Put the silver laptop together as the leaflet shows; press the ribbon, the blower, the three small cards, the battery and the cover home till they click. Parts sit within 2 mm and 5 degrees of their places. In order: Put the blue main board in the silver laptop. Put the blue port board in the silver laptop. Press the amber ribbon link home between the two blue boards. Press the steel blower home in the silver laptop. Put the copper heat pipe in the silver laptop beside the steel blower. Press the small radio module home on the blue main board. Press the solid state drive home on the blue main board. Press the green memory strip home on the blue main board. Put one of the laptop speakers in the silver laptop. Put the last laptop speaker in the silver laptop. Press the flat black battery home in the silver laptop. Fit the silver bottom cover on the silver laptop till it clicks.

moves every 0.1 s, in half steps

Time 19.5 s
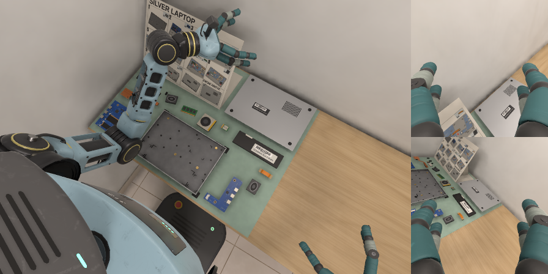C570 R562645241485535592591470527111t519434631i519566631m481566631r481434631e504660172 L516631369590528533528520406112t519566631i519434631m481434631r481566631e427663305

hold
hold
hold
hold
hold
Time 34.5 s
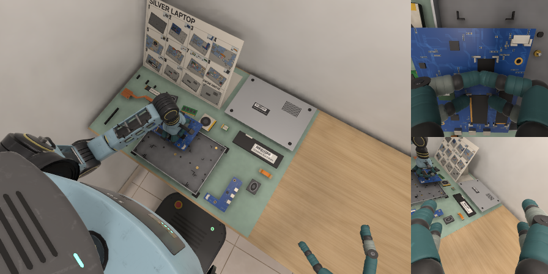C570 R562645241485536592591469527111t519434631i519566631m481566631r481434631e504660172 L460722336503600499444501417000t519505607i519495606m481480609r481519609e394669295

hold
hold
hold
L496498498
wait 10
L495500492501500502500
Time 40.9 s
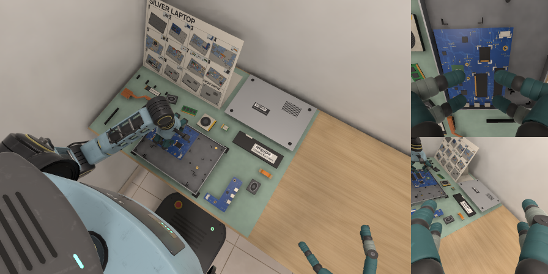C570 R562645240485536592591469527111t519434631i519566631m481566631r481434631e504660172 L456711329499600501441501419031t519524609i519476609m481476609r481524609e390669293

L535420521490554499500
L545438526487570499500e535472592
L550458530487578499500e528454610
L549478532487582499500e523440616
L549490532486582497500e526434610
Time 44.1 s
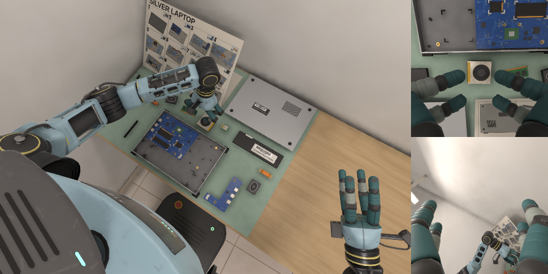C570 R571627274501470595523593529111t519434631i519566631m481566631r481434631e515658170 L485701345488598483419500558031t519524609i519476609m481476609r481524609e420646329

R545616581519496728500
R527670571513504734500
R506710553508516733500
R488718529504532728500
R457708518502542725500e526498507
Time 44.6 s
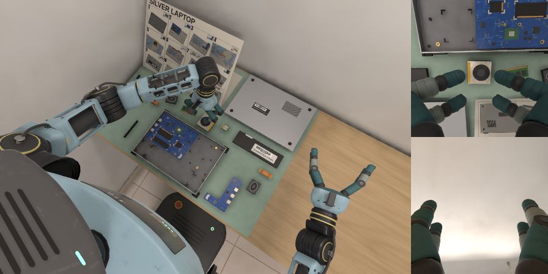C570 R578661288543499590410508543111t519434631i519566631m481566631r481434631e519657170 L485701345488598483419500558031t519524609i519476609m481476609r481524609e420646329

R409688521497546721500e533504522
R356666524490546713500e539510532
R314642515478544698500e540510536
R291614494462542677500e541510538
R289586472447536653500e540506536
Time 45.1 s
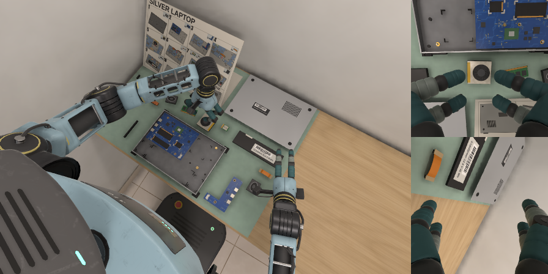C570 R548698291518566573502426567111t519434631i519566631m481566631r481434631e524659176 L485701345488598483419500558031t519524609i519476609m481476609r481524609e420646329

R300558453438528628500e537506536
R323534440436520603500e532504532
R352516436439514580500e527504528
R386502441447508558500e520504523
R418496450458504542500e515504519
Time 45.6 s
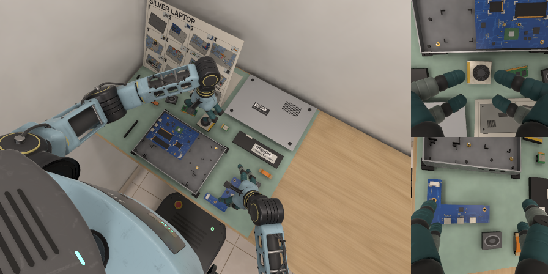C570 R511707279469587539554483582111t519434631i519566631m481566631r481434631e529660181 L485701345488598483419500558031t519524609i519476609m481476609r481524609e420646329

R449496466471502526500e510502515
R476498485
hold
R497498499
hold
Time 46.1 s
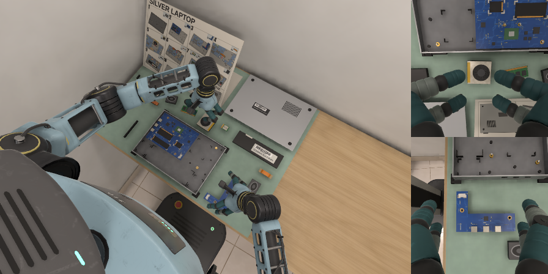C570 R504707275459587528556500583111t519434631i519566631m481566631r481434631e530660183 L485701345488598483419500558031t519524609i519476609m481476609r481524609e420646329

hold
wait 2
R500510500t500511500i500489500m500489500r500511500
R500520500t500512500i500488500m500488500r500512500
R500528500t500511500i500489500m500489500r500511500
R501534497t500511499i500490499m500490499r500510499
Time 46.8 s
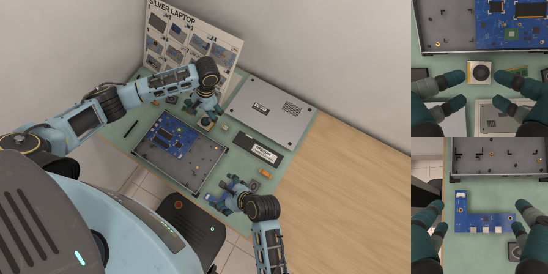C570 R504710275459587528556500583093t519446631i519555631m481555631r481445632e530661183 L485701345488598483419500558031t519524609i519476609m481476609r481524609e420646329

R501538497t500511499i500489500m500489500r500511500
R501544497t500511494i500489496m500489496r500511496
R499548498t500514486i500488489m500488489r500512489
R499548498500498500500t500516483i500485484m500485484r500515484
R499542498t500513486i500485484m500485484r500515484
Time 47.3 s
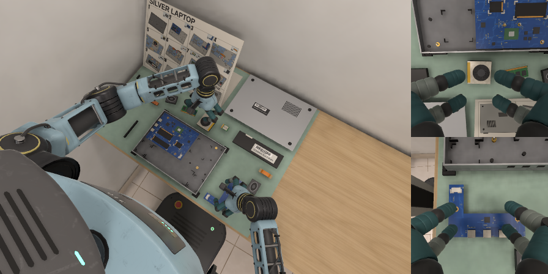C570 R504719275459587528556500583055t519466619i519538623m481538623r481462623e528662183 L485701345488598483419500558031t519524609i519476609m481476609r481524609e420646329

R500530500500500500500t500508490i500488487m500488487r500512487
R497520499t500503496i500495494m500495494r500505494
R497514499t500502498i500497497m500497497r500503497
Ri500500499m500499500r500500499
Rt500504498i500495498m500495499r500505498
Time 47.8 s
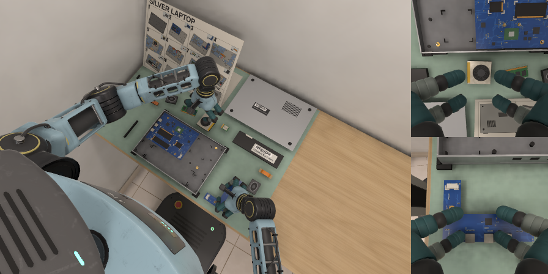C570 R504724275458587528556500583036t519474610i519527611m481526611r481473611e527662184 L485701345488598483419500558031t519524609i519476609m481476609r481524609e420646329

Rt500508496i500488495m500489495r500512495
Rt500510494i500483491m500484491r500517491
Rt500497502i500502500m500503500r500498500
Ri500508502r500495500
Rt500493503m500506501
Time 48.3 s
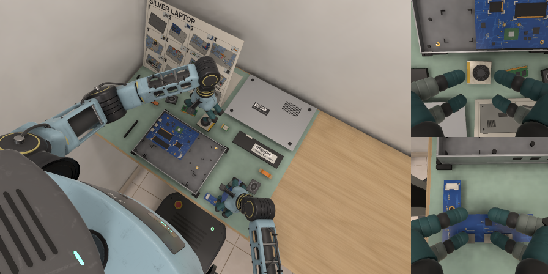C570 R504724275459587528556500583026t519478609i519520608m481523609r481477609e527662184 L485701345488598483419500558031t519524609i519476609m481476609r481524609e420646329

Rm500506501r500495501
Rt500504499i500495500m500497499r500504500
Rt500503499i500495500m500496499
Rt500504499
Rt500505500i500495500m500497500r500499500
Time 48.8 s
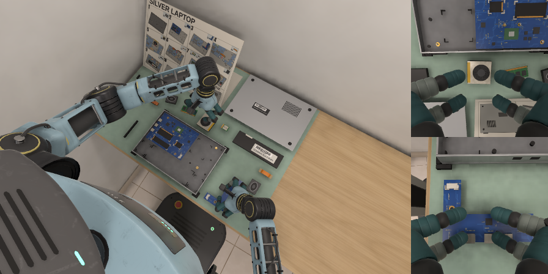C570 R504724275459587528556500583025t519478609i519520609m481523609r481477609e527662184 L485701345488598483419500558031t519524609i519476609m481476609r481524609e420646329

Rt500505500i500495500m500501500
R500500500t500505500i500495500m500501500
Rt500505500i500495500m500501500
Rt500505500i500495500
Rt500505500i500495500
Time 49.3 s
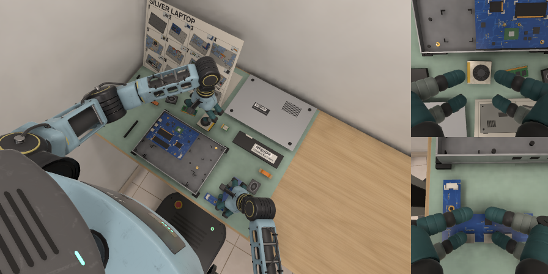C570 R505724275459587528556500583011t519486609i519513609m481523609r481476609e528662184 L485701345488598483419500558031t519524609i519476609m481476609r481524609e420646329

Rt500505500i500495500
Rt500505500i500495500
Rt500505500i500495500
Rt500505500i500495500
Rt500500499i500499499m500497499r500502499
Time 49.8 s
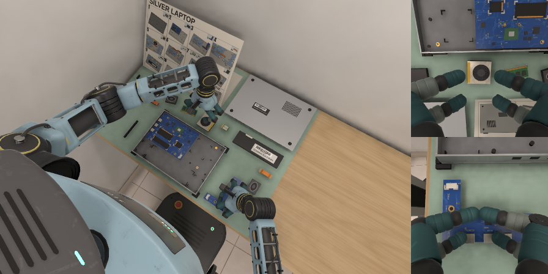C570 R505724275459587528556500583000t519493610i519507610m481523609r481476609e528662184 L485701345488598483419500558031t519524609i519476609m481476609r481524609e420646329

Rt500501498i500498497m500495498r500505498
hold
Rt500503498i500495497m500494498r500506498
Rr500506498
Rt500503498i500495497m500494497r500506497
Rt500504498i500495497m500493497r500507497
Ri500494496m500492496r500508496
hold
Rt500504497i500493495m500491495r500509495
Rt500505497m500490495r500510495
Rt500505496i500492494m500490494r500510494
Rm500489494r500511494
Rt500505496i500491493m500488493r500512493
Rt500506496
Rt500506495i500490492m500487492r500513492
hold
hold
hold
Rt500506496
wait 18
R499500498
hold
R499498498
R499496498
R499488498
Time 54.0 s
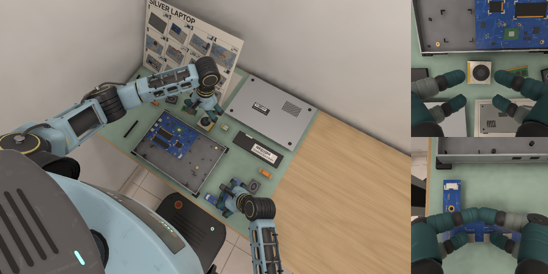C570 R505724275459587528556500583000t519494608i519505608m481521609r481478609e528662184 L485701345488598483419500558031t519524609i519476609m481476609r481524609e420646329

R499478498
R497462499
R497454499
R497456499
R499466498
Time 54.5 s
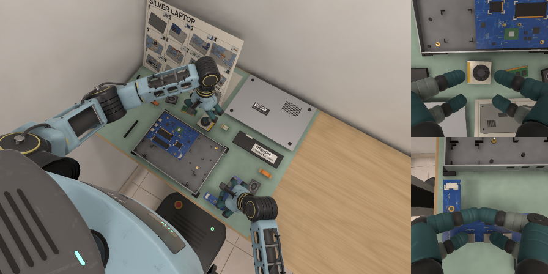C570 R505717275459587528556500583000t519494608i519505608m481521609r481478609e529661183 L485701345488598483419500558031t519524609i519476609m481476609r481524609e420646329

R499480498
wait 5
R497498499
hold
hold
hold
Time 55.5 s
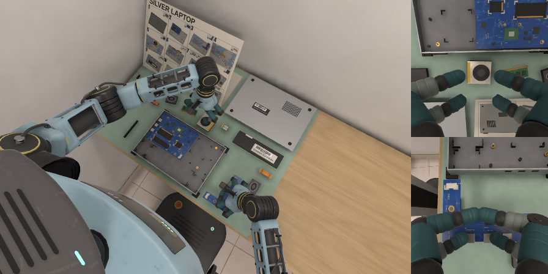C570 R504714275459587528556500583000t519494608i519505608m481521609r481478609e530661183 L485701345488598483419500558031t519524609i519476609m481476609r481524609e420646329

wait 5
R492500510
R484498527
R468498557
R455498581498500501500
R444500601
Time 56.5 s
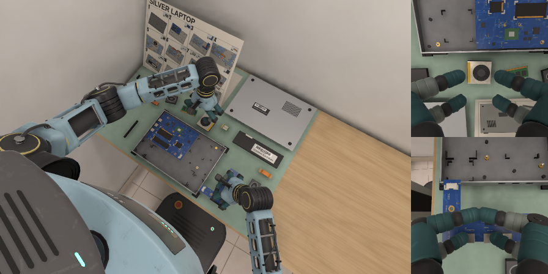C570 R500714283458587527556501583000t519494608i519505608m481521609r481478609e527665191 L485701345488598483419500558031t519524609i519476609m481476609r481524609e420646329

R439502608
R441514605499500498500
R446526594
R462532570500502500500
R475532542
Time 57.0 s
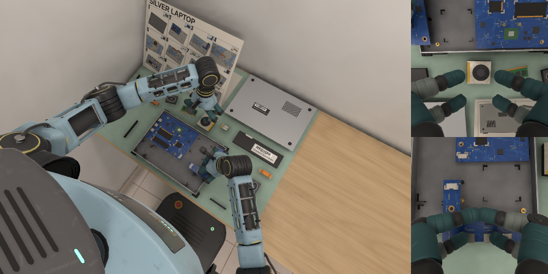C570 R489718304458587526556502583000t519494608i519505608m481521609r481478609e520671214 L485701345488598483419500558031t519524609i519476609m481476609r481524609e419646329

R489520519
hold
R499502498
R501500497500500500500
hold
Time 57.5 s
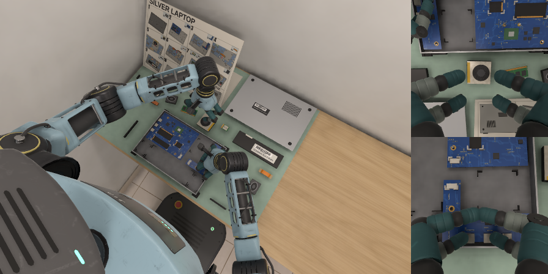C570 R487721307458587526556502583000t519494608i519505608m481521609r481478609e518671216 L485701345488598483419500558031t519524609i519476609m481476609r481524609e419646329

hold
R499500498
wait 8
R502500499503500501500
R502502499
R501504497
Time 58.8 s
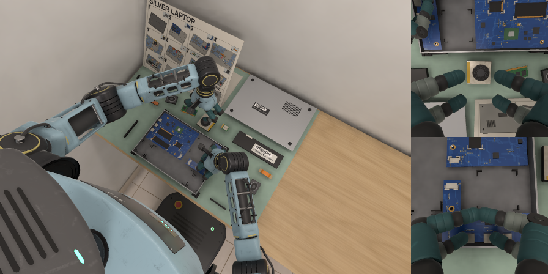C570 R487721307458587527556502583000t519494608i519505608m481521609r481478609e518671216 L485701345488598483419500558031t519524609i519476609m481476609r481524609e419646329

R501506497
R501508497
R499508498
R499506498
R499504498
